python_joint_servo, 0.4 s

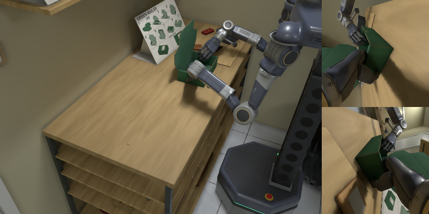R joints 56 27 -53 88 76 -79 -107, 507 -155 851, 54 26 -80, -16 97 21, 14, tips 12 34 122, 21 64 124, 4 64 126, -12 65 122, -28 67 109. L joints 44 25 -55 94 61 -72 -95, 507 82 847, 55 -15 -82, 15 98 -8, 14, tips 12 -36 122, 21 -66 124, 3 -65 125, -12 -64 121, -27 -65 109. Torso joints 566. Base. Camera 68 1361 1762, 33 -70 -64, -90 -43 0
right.servo_j([0.971, 0.468, -0.919, 1.534, 1.319, -1.378, -1.868])
right.gripper.move(0.014)
right.move_thumb(0.012, 0.034, 0.122)
right.move_index(0.021, 0.064, 0.124)
right.move_middle(0.004, 0.064, 0.126)
right.move_ring(-0.012, 0.065, 0.122)
right.move_little(-0.028, 0.067, 0.109)
left.servo_j([0.773, 0.441, -0.965, 1.633, 1.060, -1.254, -1.653])
left.gripper.move(0.014)
left.move_thumb(0.012, -0.036, 0.122)
left.move_index(0.021, -0.066, 0.124)
left.move_middle(0.003, -0.065, 0.125)
left.move_ring(-0.012, -0.064, 0.121)
left.move_little(-0.027, -0.065, 0.109)
torso.move(0.566)
base.move(0.000, 0.000, 0.000)

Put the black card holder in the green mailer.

right.servo_j([0.984, 0.492, -0.895, 1.659, 1.317, -1.433, -1.733])
right.gripper.move(0.086)
right.move_thumb(0.015, -0.007, 0.125)
right.move_index(0.021, 0.102, 0.125)
right.move_middle(0.004, 0.096, 0.126)
right.move_ring(-0.012, 0.097, 0.123)
right.move_little(-0.028, 0.097, 0.106)
left.servo_j([0.771, 0.486, -0.938, 1.750, 1.066, -1.341, -1.532])
left.gripper.move(0.046)
left.move_thumb(0.015, -0.017, 0.124)
left.move_index(0.021, -0.078, 0.126)
left.move_middle(0.004, -0.077, 0.125)
left.move_ring(-0.012, -0.078, 0.122)
left.move_little(-0.028, -0.080, 0.109)
